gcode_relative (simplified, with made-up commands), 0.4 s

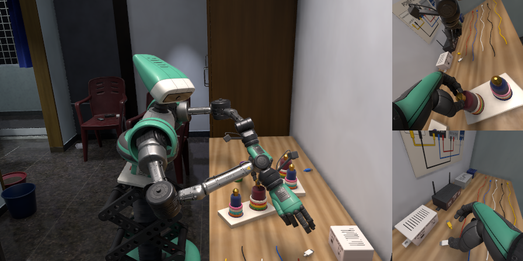R 593 -520 141, 49 9 -87, 18 -98 0, 47, tips 15 16 125, 24 77 126, 6 78 125, -10 40 66, -22 39 59. L 488 -246 141, 0 0 -100, -56 83 0, 15, tips 15 -32 124, 24 -61 125, 7 -62 125, -10 -43 56, -22 -42 51. Base. Camera 313 -1359 742, -5 94 -33, 100 4 -4

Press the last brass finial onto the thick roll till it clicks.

T1 G91 G1 X0.0 Y0.0 Z0.0 A0.0 B0.0 C0.0 S46.6
T2 G91 G1 X3.4 Y-0.1 Z-6.6 A0.0 B0.0 C0.0 S0.0
